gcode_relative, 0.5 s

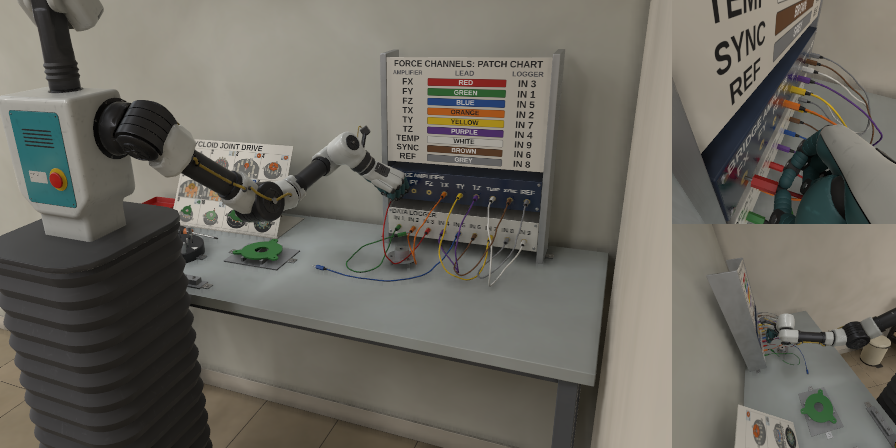R 628 -497 168, 48 0 -88, 1 -100 0, 0, tips 17 37 107, 19 53 108, 6 45 65, -10 43 58, -22 41 52. Base. Camera -926 -1054 736, 84 41 -36, 42 -91 -5

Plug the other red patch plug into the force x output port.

G91 G1 X6.6 Y2.5 Z0.4 A0.1 B-0.1 C0.0 S0.5
M100 (thumb) 0.0 4.5 -2.1
M100 (index) 0.4 -2.7 -1.4
M100 (ring) 0.1 0.6 -1.2
M100 (little) -0.3 1.0 -1.0
